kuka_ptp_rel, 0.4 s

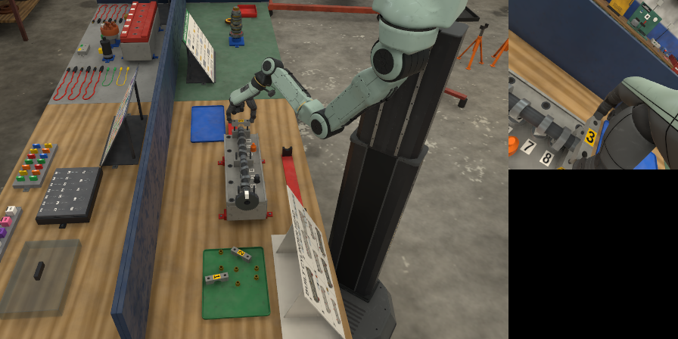R joints 112 26 80 32 -87 -57, -34 -596 216, 1 0 -100, 63 -78 1, 47, tips 19 12 149, 19 102 150, 8 54 76, -13 51 68. Torso joints 838. Base. Camera 1145 248 1247, -62 -41 -67, -56 83 2

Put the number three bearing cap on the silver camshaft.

PTP_REL {A1 -0.02, A2 -0.13, A3 -0.21, A4 0.00, A5 0.30, A6 -0.17}
GRIP(31.3)
